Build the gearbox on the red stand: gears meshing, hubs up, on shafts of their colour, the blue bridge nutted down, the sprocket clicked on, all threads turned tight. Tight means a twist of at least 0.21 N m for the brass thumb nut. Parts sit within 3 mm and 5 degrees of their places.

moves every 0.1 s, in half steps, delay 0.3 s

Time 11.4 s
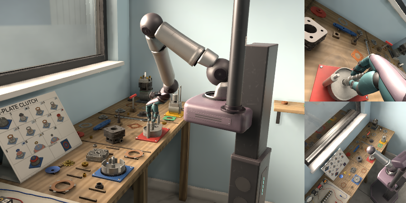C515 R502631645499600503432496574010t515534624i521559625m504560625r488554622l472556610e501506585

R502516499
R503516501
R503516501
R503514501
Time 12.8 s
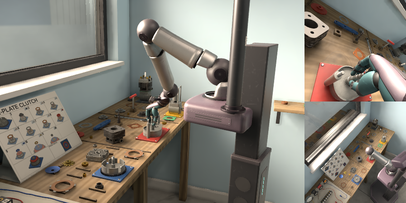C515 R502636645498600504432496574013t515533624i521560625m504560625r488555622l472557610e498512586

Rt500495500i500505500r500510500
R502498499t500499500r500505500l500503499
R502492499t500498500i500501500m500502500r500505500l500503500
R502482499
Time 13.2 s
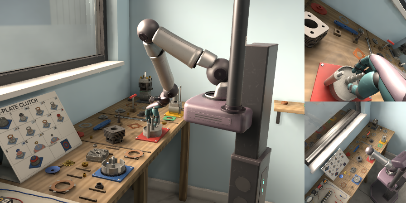C515 R502636645498600504432496574031t515524624i521570625m504570625r488567622l472571610e498512586

R503460501e520462487
R503434501501500502500e535438480
R494420505509500509500
R485420515518498518500
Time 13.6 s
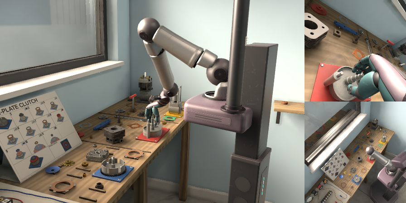C515 R502633645499600504432496574034t515522624i521571625m504571625r487572622l472574610e499509585

R466436529529496530500
R448452543538494539500
R428474560545494544500e445588499
R412494573548492545500e438616514
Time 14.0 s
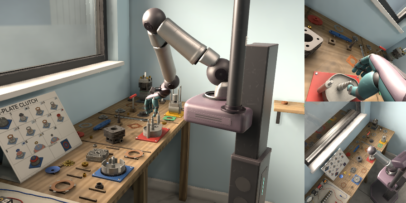C515 R499620648489598514433483572034t515522624i521571625m504572625r487572622l472574610e503501580

R401510583535492532500e453602527
R395520589512492510500e480556535
R397522588488492486500e506508542
R407522578471492470500e532466562
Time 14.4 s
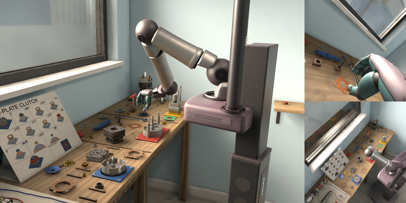C515 R483617660465586537438450560034t515522624i521571625m504572625r487572622l472574610e494517581

R419518569461494459500e565436599
R437510560464496462500e581434616
R455500548476498472500e573454602
R472500533484498481500e558476580
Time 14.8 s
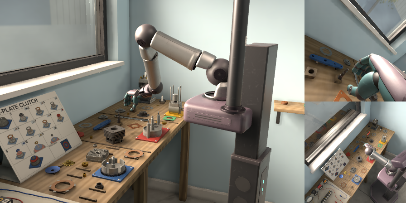C515 R467622672473593526431463562035t515522624i521571625m504572625r487572622l472574610e496517588

R478506518486498487500e555490575
R478502523490498489500e547500568
R476502528492498493500e501522524
R477500525490498489500e449546472
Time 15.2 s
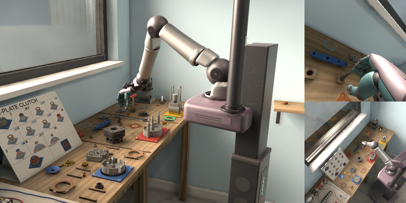C515 R460623679489599510425486565035t515522624i521571625m504572625r487572622l472574610e508508606

R477510516489498488500e432560456
R477514512489500488500
R486514512
R493512508
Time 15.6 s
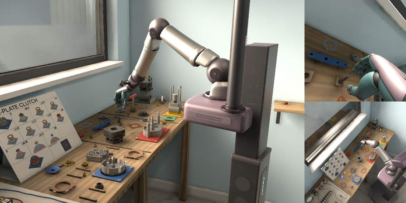C515 R456624684495600503424494564035t515522624i521571625m504572625r487572622l472574610e510511611

R498508505
R500504500500500500500
hold
hold
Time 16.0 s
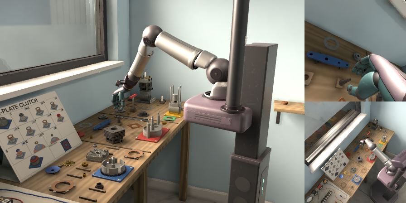C515 R453627686500600500424500565035t515522624i521571625m504572625r487572622l472574610e503519607

hold
R502506499
R502514499
R502526499
R502534499
